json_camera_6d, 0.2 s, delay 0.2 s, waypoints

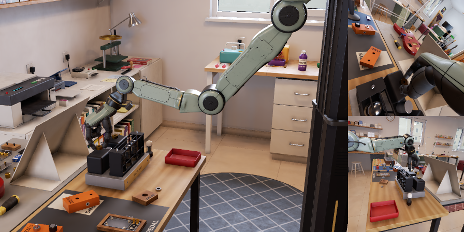R -297 114 1769, 0 94 33, -96 10 -27, 10, tips 19 35 148, 21 76 150, 8 52 79, -13 50 70. Base. Camera 839, 0 -95 -32
{"arm": {"position": [-0.297, 0.114, 1.769], "rotation": [0.291, 0.314, -0.904, -0.957, 0.097, -0.275], "gripper": 0.010, "thumb": [0.019, 0.035, 0.148], "index": [0.021, 0.076, 0.150], "middle": [0.008, 0.052, 0.079], "ring": [-0.013, 0.050, 0.070]}, "base": [0.000, 0.000, 0.000]}

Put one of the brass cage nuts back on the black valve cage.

{"arm": {"position": [-0.263, 0.082, 1.731], "rotation": [0.291, 0.314, -0.904, -0.957, 0.097, -0.275], "gripper": 0.000, "thumb": [0.021, 0.044, 0.146], "index": [0.022, 0.068, 0.148], "middle": [0.008, 0.053, 0.077], "ring": [-0.013, 0.051, 0.068]}, "base": [0.000, 0.000, 0.001]}
